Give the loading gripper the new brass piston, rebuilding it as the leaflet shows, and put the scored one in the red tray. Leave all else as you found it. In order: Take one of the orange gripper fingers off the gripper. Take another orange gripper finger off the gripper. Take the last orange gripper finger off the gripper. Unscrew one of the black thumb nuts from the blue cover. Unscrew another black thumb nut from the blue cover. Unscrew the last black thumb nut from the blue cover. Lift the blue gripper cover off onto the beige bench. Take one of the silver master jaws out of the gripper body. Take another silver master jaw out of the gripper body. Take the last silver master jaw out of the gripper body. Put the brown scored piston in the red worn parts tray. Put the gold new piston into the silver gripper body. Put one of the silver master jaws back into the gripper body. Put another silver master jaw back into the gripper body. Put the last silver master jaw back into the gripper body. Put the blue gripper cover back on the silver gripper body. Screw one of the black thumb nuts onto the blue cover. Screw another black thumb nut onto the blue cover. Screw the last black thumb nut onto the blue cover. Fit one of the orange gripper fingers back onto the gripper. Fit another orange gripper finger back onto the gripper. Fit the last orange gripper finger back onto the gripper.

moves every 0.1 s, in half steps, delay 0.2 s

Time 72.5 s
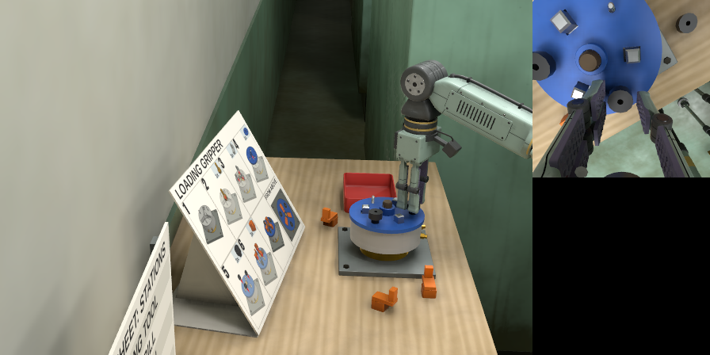C524 R575665600500600500572500570034e645631550

R500500500500616500500e501496502
R500500500500616500500e501494502
R500502500500614500500e498500501
R500500500500614500500e498502501
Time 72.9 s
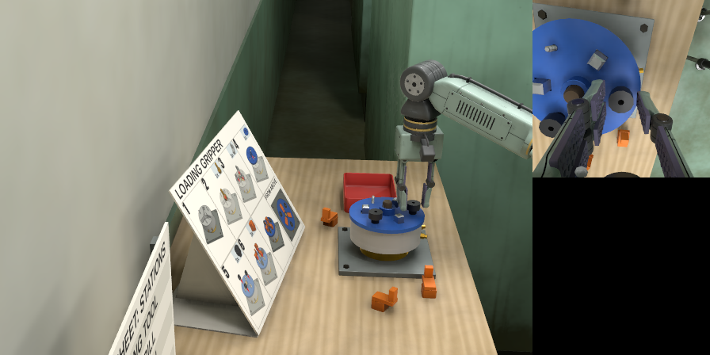C524 R575665600500600501600500504034e645631550

R500500500500614500500e496506499
R500500500500616500500e501494502
R500500500499614498500e496504499
R500500500499614498500e501496502
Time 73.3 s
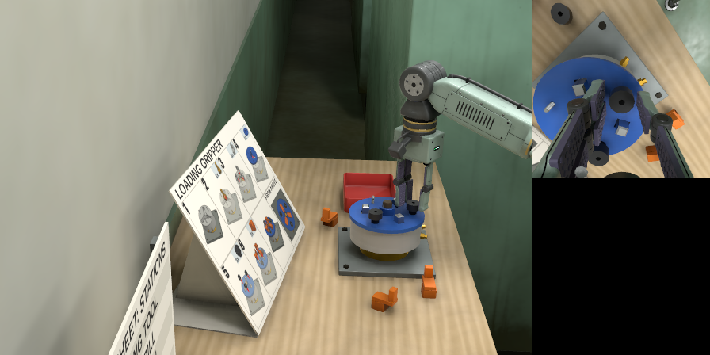C524 R575665599500600500564500423034e645631550

R500500500502614499500e496508499
R500500500500606500500
R500502500500572500500e484526497
hold
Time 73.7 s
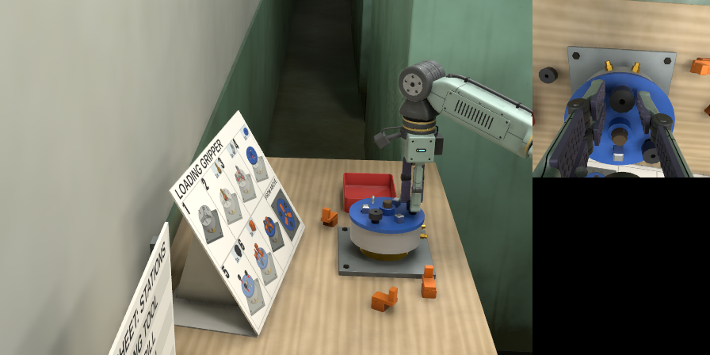C524 R575665600501600500488500401034e644631550

hold
R500498500500500500482
hold
R500500500
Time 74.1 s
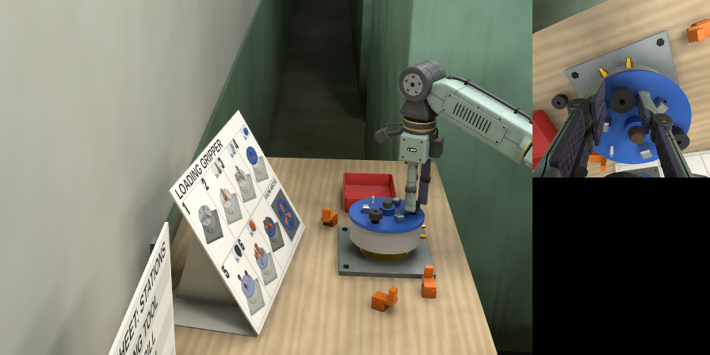C524 R575665600501600499457500410034e642635549

hold
hold
hold
hold
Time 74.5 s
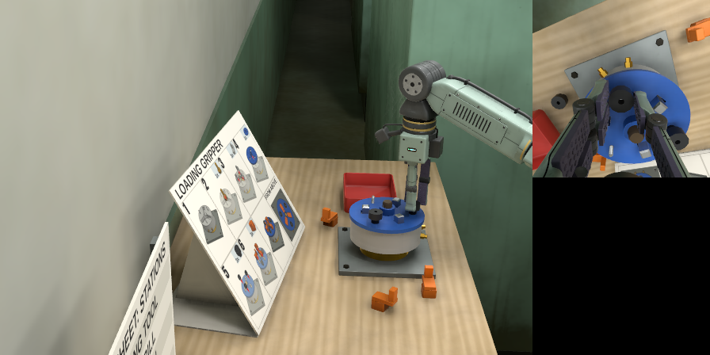C524 R575665599500600499457500410027e642635549

hold
R501500502500492500500
R501500502500454500500e511480503
R503500501500412500500
